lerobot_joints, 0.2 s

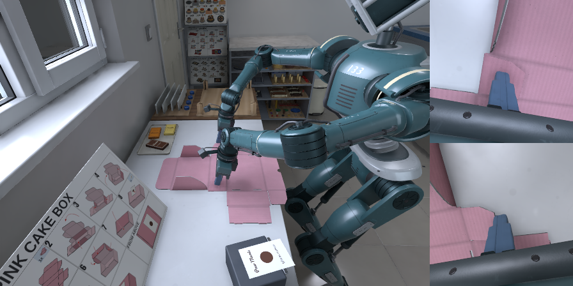R joints 86 40 -108 95 -108 61 -117, 523 -180 35, 26 4 -97, 0 -100 -4, 0. L joints 87 24 -112 88 -106 57 -111, 530 82 21, 26 -8 -96, -5 -100 6, 0. Torso joints 338. Base. Camera 512 782 641, 3 -84 -54, -100 -1 -4
{"right_j1.pos": 86.0, "right_j2.pos": 39.5, "right_j3.pos": -107.8, "right_j4.pos": 95.1, "right_j5.pos": -108.1, "right_j6.pos": 60.7, "right_j7.pos": -117.2, "right_grip.pos": 0, "left_j1.pos": 87.0, "left_j2.pos": 24.0, "left_j3.pos": -112.0, "left_j4.pos": 87.6, "left_j5.pos": -106.0, "left_j6.pos": 56.8, "left_j7.pos": -111.0, "left_grip.pos": 0, "t1.pos": 337.8, "forward.pos": 0.0, "left.pos": 0.0, "turn_left.pos": 0.0}

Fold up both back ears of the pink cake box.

{"right_j1.pos": 86.4, "right_j2.pos": 40.7, "right_j3.pos": -105.3, "right_j4.pos": 96.2, "right_j5.pos": -104.6, "right_j6.pos": 58.6, "right_j7.pos": -119.7, "right_grip.pos": 0, "left_j1.pos": 86.5, "left_j2.pos": 23.8, "left_j3.pos": -112.2, "left_j4.pos": 87.1, "left_j5.pos": -106.0, "left_j6.pos": 56.3, "left_j7.pos": -111.3, "left_grip.pos": 0, "t1.pos": 337.5, "forward.pos": -0.1, "left.pos": 0.1, "turn_left.pos": 0.0}
